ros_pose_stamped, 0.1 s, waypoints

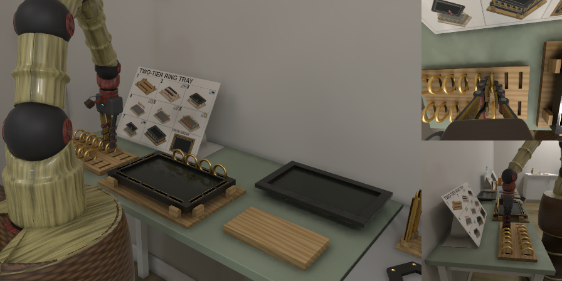R 490 447 38, 0 5 -100, 6 -100 -5, 7. Base. Camera -325 -807 635, 68 63 -37, 69 -73 2
pose: {position: {x: 0.4902, y: 0.4475, z: 0.0376}, orientation: {x: -0.999, y: -0.031, z: 0.000, w: 0.027}}
gripper: {position: 0.0072}
base: {forward: 0.0000, left: 0.0000, turn_left: 0.000}

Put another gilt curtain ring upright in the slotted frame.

pose: {position: {x: 0.4904, y: 0.4473, z: 0.0427}, orientation: {x: -0.999, y: -0.031, z: 0.003, w: 0.028}}
gripper: {position: 0.0002}
base: {forward: 0.0000, left: 0.0001, turn_left: 0.000}
